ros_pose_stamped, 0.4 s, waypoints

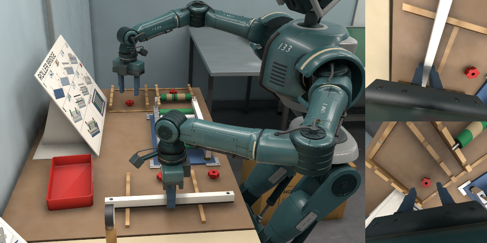R 576 -268 61, 0 1 -100, -87 50 0, 52. L 475 349 22, 0 0 -100, 0 -100 0, 16. Base. Camera 557 1135 647, -12 -88 -45, -99 12 3
right_pose: {position: {x: 0.5763, y: -0.2679, z: 0.0612}, orientation: {x: -0.501, y: 0.866, z: 0.002, w: 0.003}}
right_gripper: {position: 0.0521}
left_pose: {position: {x: 0.4755, y: 0.3486, z: 0.0225}, orientation: {x: 1.000, y: 0.001, z: -0.001, w: 0.001}}
left_gripper: {position: 0.0155}
base: {forward: 0.0000, left: 0.0000, turn_left: 0.000}

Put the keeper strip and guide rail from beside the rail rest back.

right_pose: {position: {x: 0.5753, y: -0.2671, z: 0.0621}, orientation: {x: -0.501, y: 0.866, z: 0.002, w: 0.004}}
left_pose: {position: {x: 0.4755, y: 0.3486, z: 0.0425}, orientation: {x: 1.000, y: 0.001, z: -0.004, w: 0.003}}
left_gripper: {position: 0.0002}
base: {forward: 0.0000, left: -0.0001, turn_left: 0.000}
